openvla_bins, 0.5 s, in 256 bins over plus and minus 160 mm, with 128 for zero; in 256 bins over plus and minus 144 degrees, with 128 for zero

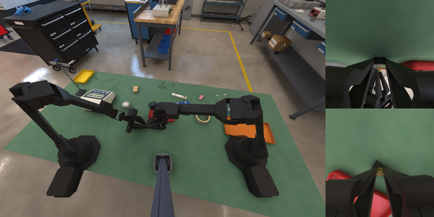R -11 113 683, 1 56 83, -88 40 -26, 11. L -116 112 706, 82 41 40, 14 -82 56, 19. Head 0 55. Camera 1508, 0 -57 -82

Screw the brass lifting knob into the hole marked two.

127 128 128 128 160 175 23 128 128 128 128 128 128 56 128 128
